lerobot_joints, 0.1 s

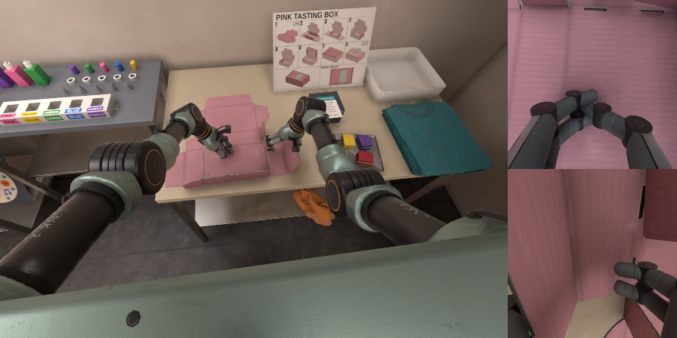R joints 35 0 47 18 -77 -94, 605 -171 11, 9 30 -95, -3 95 30, 46, tips 0 -32 131, 12 31 130, -12 31 131. L joints 54 -10 9 23 -61 -3, 610 25 16, 2 -44 -90, -100 0 -2, 0, tips 0 -4 140, 12 -2 144, -12 5 137. Torso joints 804. Base. Camera 113 -10 748, 49 -6 -87, -13 -99 0
{"right_j1.pos": 35.1, "right_j2.pos": 0.3, "right_j3.pos": 46.5, "right_j4.pos": 18.2, "right_j5.pos": -77.3, "right_j6.pos": -94.4, "right_grip.pos": 36, "right_thumb_x.pos": 0.0, "right_thumb_y.pos": -32.3, "right_thumb_z.pos": 130.7, "right_index_x.pos": 11.5, "right_index_y.pos": 30.7, "right_index_z.pos": 130.3, "right_middle_x.pos": -11.5, "right_middle_y.pos": 30.6, "right_middle_z.pos": 130.6, "left_j1.pos": 54.2, "left_j2.pos": -9.9, "left_j3.pos": 8.8, "left_j4.pos": 22.7, "left_j5.pos": -60.7, "left_j6.pos": -3.3, "left_grip.pos": 0, "left_thumb_x.pos": 0.0, "left_thumb_y.pos": -4.4, "left_thumb_z.pos": 140.0, "left_index_x.pos": 11.5, "left_index_y.pos": -1.7, "left_index_z.pos": 143.9, "left_middle_x.pos": -11.5, "left_middle_y.pos": 4.9, "left_middle_z.pos": 137.2, "t1.pos": 803.8, "forward.pos": 0.0, "left.pos": 0.0, "turn_left.pos": 0.0}

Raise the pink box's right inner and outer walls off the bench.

{"right_j1.pos": 36.0, "right_j2.pos": -0.9, "right_j3.pos": 44.2, "right_j4.pos": 17.6, "right_j5.pos": -75.9, "right_j6.pos": -94.1, "right_grip.pos": 37, "right_thumb_x.pos": 0.0, "right_thumb_y.pos": -32.6, "right_thumb_z.pos": 130.7, "right_index_x.pos": 11.5, "right_index_y.pos": 30.8, "right_index_z.pos": 130.2, "right_middle_x.pos": -11.5, "right_middle_y.pos": 30.7, "right_middle_z.pos": 130.5, "left_j1.pos": 53.4, "left_j2.pos": -9.7, "left_j3.pos": 8.3, "left_j4.pos": 22.3, "left_j5.pos": -60.8, "left_j6.pos": -3.4, "left_grip.pos": 0, "left_thumb_x.pos": 0.0, "left_thumb_y.pos": -21.4, "left_thumb_z.pos": 128.1, "left_index_x.pos": 11.5, "left_index_y.pos": 14.9, "left_index_z.pos": 135.1, "left_middle_x.pos": -11.5, "left_middle_y.pos": 12.8, "left_middle_z.pos": 136.7, "t1.pos": 802.4, "forward.pos": 0.0, "left.pos": -0.1, "turn_left.pos": 0.0}
